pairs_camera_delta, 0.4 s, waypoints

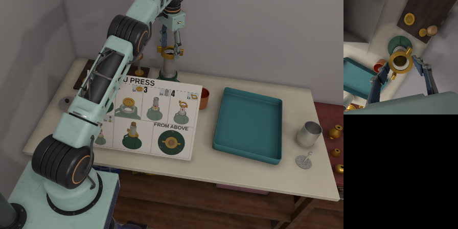R -7 -272 1219, -4 65 76, -59 -63 51, 75. Base. Camera 964, 6 -66 -75

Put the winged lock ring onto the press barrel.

position x=-2 y=+10 z=+3 rotation rx=+8.0 ry=+3.3 rz=-1.7 grip=-11
